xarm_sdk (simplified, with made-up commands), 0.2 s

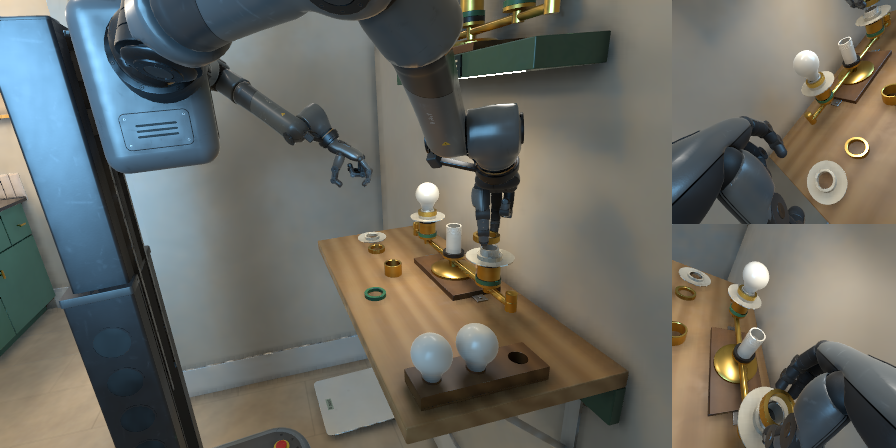R 569 -230 158, 0 0 -100, 72 70 0, 40, tips 17 17 123, 26 73 125, 6 74 125, -13 42 58. L 484 252 168, 0 0 -100, -90 44 0, 37, tips 18 -10 115, 27 -83 116, 6 -44 75, -13 -40 66. Base. Camera 124 -769 421, 26 91 -33, 95 -31 -9
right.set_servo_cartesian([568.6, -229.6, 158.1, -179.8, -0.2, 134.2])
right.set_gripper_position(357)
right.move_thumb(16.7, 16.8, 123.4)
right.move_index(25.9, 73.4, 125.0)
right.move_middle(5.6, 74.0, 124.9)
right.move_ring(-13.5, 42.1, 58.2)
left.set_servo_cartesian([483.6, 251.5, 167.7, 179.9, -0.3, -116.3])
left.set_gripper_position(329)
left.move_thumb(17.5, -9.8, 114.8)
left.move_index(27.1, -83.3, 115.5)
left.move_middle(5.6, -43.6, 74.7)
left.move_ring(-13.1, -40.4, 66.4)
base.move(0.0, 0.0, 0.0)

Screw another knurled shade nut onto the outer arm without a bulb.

right.set_servo_cartesian([575.7, -231.5, 157.1, -179.7, 0.0, 134.1])
right.set_gripper_position(227)
right.move_thumb(17.8, 22.7, 123.4)
right.move_index(26.0, 70.6, 124.5)
right.move_middle(5.6, 71.1, 124.1)
right.move_ring(-13.2, 41.3, 58.8)
left.set_servo_cartesian([483.2, 251.6, 167.9, 179.9, -0.4, -116.3])
left.set_gripper_position(334)
left.move_thumb(17.4, -9.8, 114.8)
left.move_index(27.4, -82.9, 116.4)
left.move_middle(5.6, -43.9, 74.2)
left.move_ring(-13.3, -40.4, 66.5)
